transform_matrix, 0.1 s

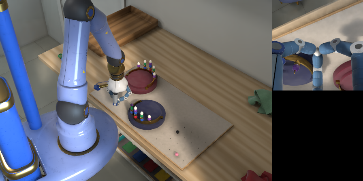R 310 153 62, 0 1 -100, 65 76 1, 8, tips 0 -12 132, 10 6 132, -10 6 131. Base. Camera -158 -833 1141, 36 64 -68, 86 -50 -1
matrix: -0.762 0.647 0.002 0.310 0.647 0.762 0.014 0.153 0.007 0.012 -1.000 0.062; gripper: 0.008; thumb: 0.000 -0.012 0.132; index: 0.010 0.006 0.132; middle: -0.010 0.006 0.131
base: 0.000 0.000 0.000

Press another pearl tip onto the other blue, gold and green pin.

matrix: -0.716 0.698 -0.001 0.322 0.698 0.716 0.004 0.114 0.003 0.003 -1.000 0.084; gripper: 0.000; thumb: 0.000 -0.009 0.130; index: 0.005 0.003 0.128; middle: -0.005 0.003 0.128
